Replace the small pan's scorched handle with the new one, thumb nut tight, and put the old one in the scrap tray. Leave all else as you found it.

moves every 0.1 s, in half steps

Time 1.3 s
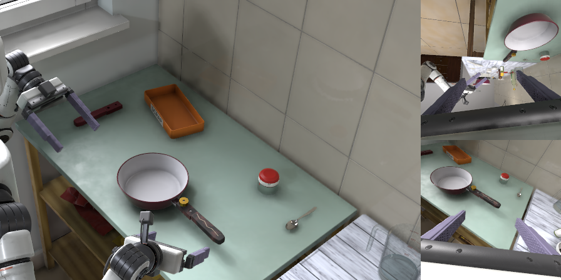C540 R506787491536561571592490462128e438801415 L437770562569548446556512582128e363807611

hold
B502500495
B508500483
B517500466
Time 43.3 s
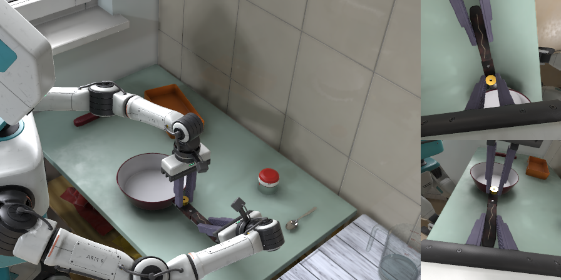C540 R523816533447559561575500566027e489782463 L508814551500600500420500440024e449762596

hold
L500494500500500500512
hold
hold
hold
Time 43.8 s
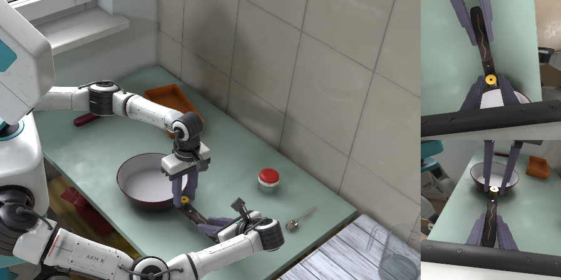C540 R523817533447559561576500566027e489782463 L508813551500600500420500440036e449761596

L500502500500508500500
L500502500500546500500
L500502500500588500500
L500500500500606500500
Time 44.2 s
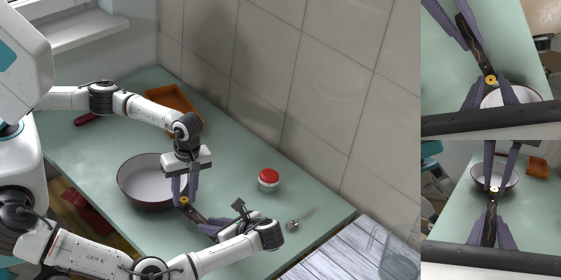C540 R523817533447559561575500566027e489782463 L508813551500600500405500470036e449761596

L500500500500610500500
L500500500500612500500
L500502500501612498500
L500500500501610498500e499504502
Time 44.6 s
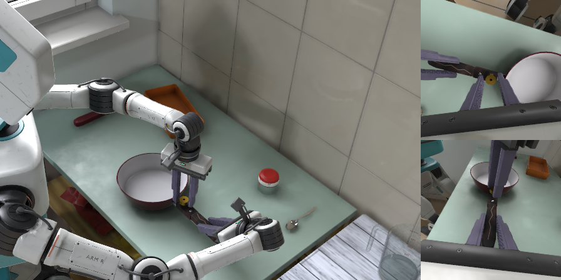C540 R523817533447559561575500566027e489782463 L508813551500600500414500550036e449759596

L500500500500610500500
L500500500500612500500
L500500500500612500500
L500500500500610500500
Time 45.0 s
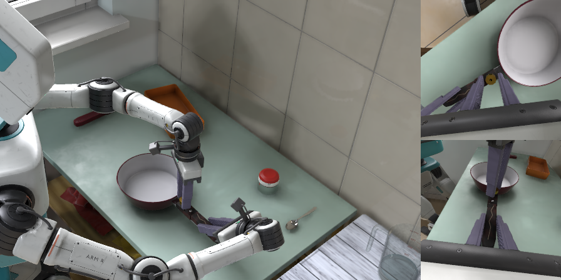C540 R523817533447559561576500566027e489782463 L508813551500600500480500598036e449759596

L500500500500610500500
L500500500500612500500
L500502500500612500500
L500502500500610500500
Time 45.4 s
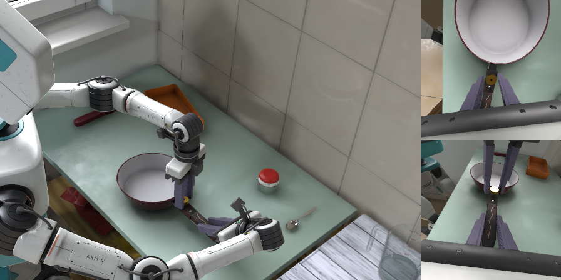C540 R523817533447559561575500566027e489782463 L508813551500600500559500581036e449757596

L500500500500610500500
L500500500500612500500
L500500500500612500500
L500500500500610500500
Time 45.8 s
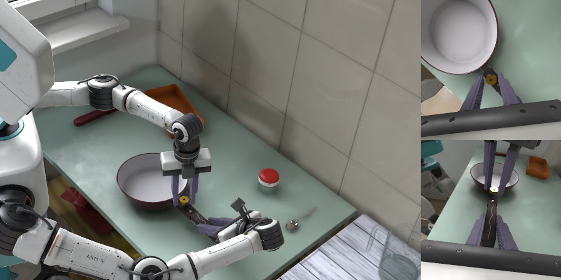C540 R523817533447559561575500566027e489782463 L508814551500600500599500510036e449756597

L500500500500610500500
L500500500500612500500
L500500500500612500500e503506499
L500500500500612500500
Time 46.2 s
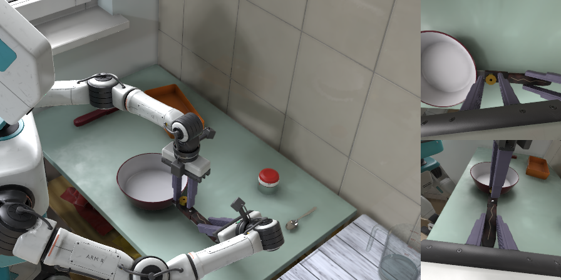C540 R523817533447559561575500566027e489782463 L508813551501600500574500433036e449756597

L500502500500610500500
L502500501502610501500
L500500500502612501500
L498500499500612500500
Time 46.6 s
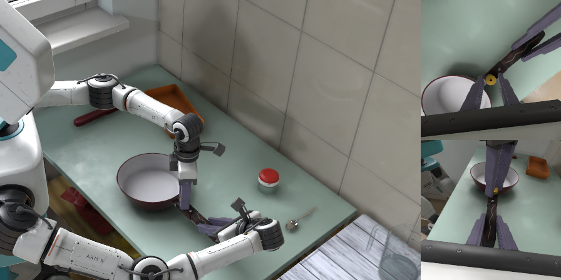C540 R523817533447559561576500566027e489782463 L508814551500600500500500400036e449755597

L500500500500602500500
L500500500500564500500
L500500500500524500500
hold
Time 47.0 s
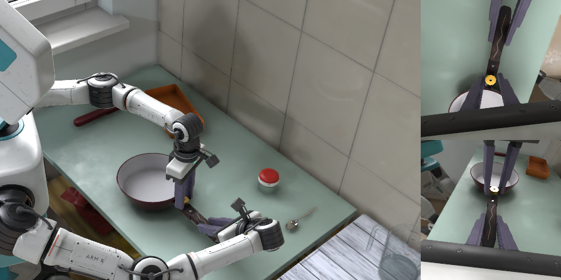C540 R523817533447559561576500566027e489782463 L508814551500600500452500412036e449755597

L500500500500500500464
hold
hold
hold
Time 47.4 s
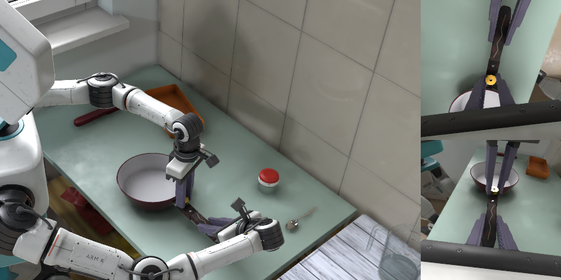C540 R523817533447559561575500566027e489782463 L508814551500600500452500412025e449755597

hold
hold
L500500500500452500500
L500500500500406500500
L500500500500390500500
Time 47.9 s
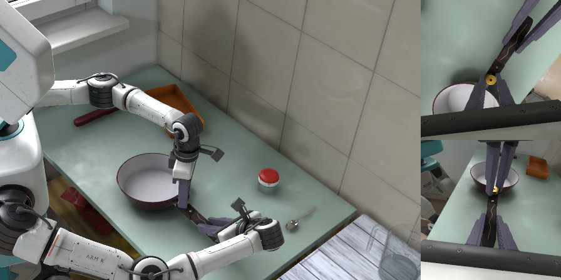C540 R523817533447559561575500566027e489782463 L508814551500600500495500400025e449755597

L500500500500390500500
L500500500500390500500
L500500500500388500500
L500502500500388500500e501510498
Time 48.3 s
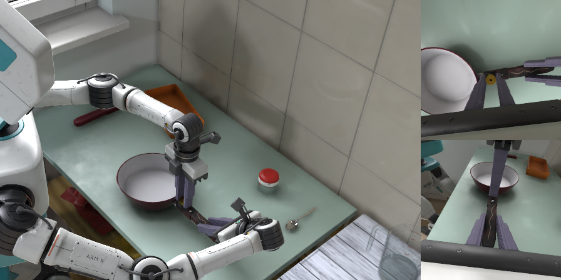C540 R523817533447559561575500566027e489782463 L508814551500600500571500429025e449755597

L500502500500390500500
L500500500500390500500
L500502500500388500500
L500502500500388500500
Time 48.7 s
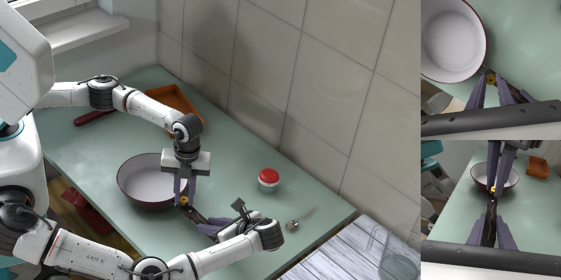C540 R523817533447559561576500566027e489782463 L508814551500600500600500505025e449756596

L500502500500388500500
L500502500500388500500
L500502500500390500500
L500502500500390500500
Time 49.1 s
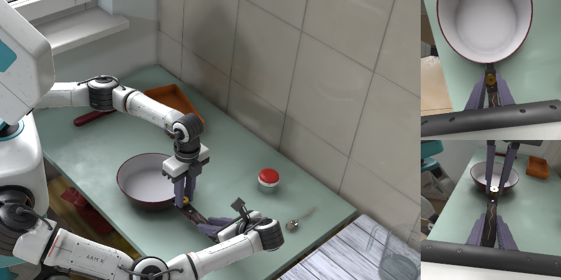C540 R523817533447559561575500566027e489782463 L508814551500600500563500577025e449757596

L500502500500388500500
L500502500500388500500e498510499
L500502500500390500500
L500502500500390500500
